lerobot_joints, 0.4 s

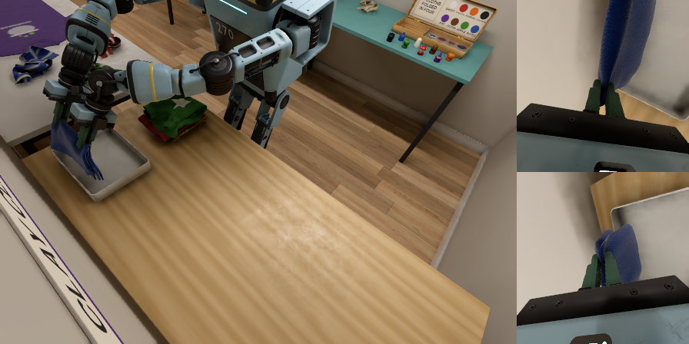R joints 106 16 -110 58 -110 48 -34, 731 -146 191, 60 0 -80, -80 -1 -60, 9. L joints 93 -6 -78 37 45 -61 -41, 725 2 192, 60 -1 -80, -80 0 -60, 10. Torso joints 484. Base. Camera 832 748 844, -51 -37 -78, -68 72 10
{"right_j1.pos": 106.0, "right_j2.pos": 15.7, "right_j3.pos": -110.3, "right_j4.pos": 57.6, "right_j5.pos": -109.8, "right_j6.pos": 47.8, "right_j7.pos": -34.3, "right_grip.pos": 8, "left_j1.pos": 92.5, "left_j2.pos": -5.8, "left_j3.pos": -77.6, "left_j4.pos": 37.4, "left_j5.pos": 44.6, "left_j6.pos": -60.9, "left_j7.pos": -40.5, "left_grip.pos": 9, "t1.pos": 484.1, "forward.pos": 0.0, "left.pos": 0.0, "turn_left.pos": 0.0}

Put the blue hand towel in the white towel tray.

{"right_j1.pos": 103.4, "right_j2.pos": 13.6, "right_j3.pos": -110.1, "right_j4.pos": 52.5, "right_j5.pos": -109.6, "right_j6.pos": 45.6, "right_j7.pos": -36.4, "right_grip.pos": 5, "left_j1.pos": 91.6, "left_j2.pos": -9.6, "left_j3.pos": -77.4, "left_j4.pos": 28.6, "left_j5.pos": 44.3, "left_j6.pos": -55.9, "left_j7.pos": -43.4, "left_grip.pos": 5, "t1.pos": 484.1, "forward.pos": 0.0, "left.pos": 0.1, "turn_left.pos": 0.0}
